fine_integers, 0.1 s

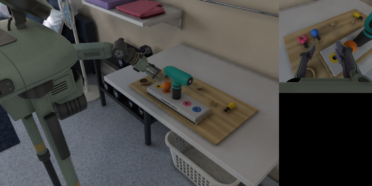R 732 -1 102, 61 -48 -63, -61 -79 1, 62. Base. Camera -52 -693 738, 55 60 -59, 71 -70 -5
73192,-123,10198,24631,-8373,11623,6244,0,0,0

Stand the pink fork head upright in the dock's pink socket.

75988,649,10265,26395,-7583,10263,6245,-6,15,0
